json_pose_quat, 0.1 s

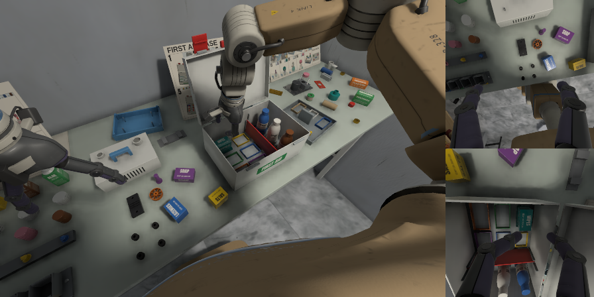R 450 -193 139, 16 0 -99, 98 16 16, 44, tips 0 -4 145, 0 56 147. L 312 171 260, 0 0 -100, 0 -100 0, 126, tips 0 75 146, 0 -74 147. Base. Camera 88 -28 567, 56 -23 -79, -38 -92 0
{"right": {"position": [0.450, -0.193, 0.139], "rotation": [0.059, 0.647, 0.758, 0.053], "gripper": 0.044, "thumb": [0.000, -0.004, 0.145], "index": [0.000, 0.056, 0.147]}, "left": {"position": [0.312, 0.171, 0.260], "rotation": [0.001, -1.000, 0.000, 0.002], "gripper": 0.126, "thumb": [0.000, 0.075, 0.146], "index": [0.000, -0.074, 0.147]}, "base": [0.000, 0.000, 0.000]}

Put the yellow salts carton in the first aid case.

{"right": {"position": [0.421, -0.209, 0.172], "rotation": [0.059, 0.625, 0.776, 0.062], "thumb": [0.000, -0.005, 0.145], "index": [0.000, 0.054, 0.146]}, "left": {"position": [0.311, 0.172, 0.260], "rotation": [0.000, -1.000, 0.000, 0.001]}}
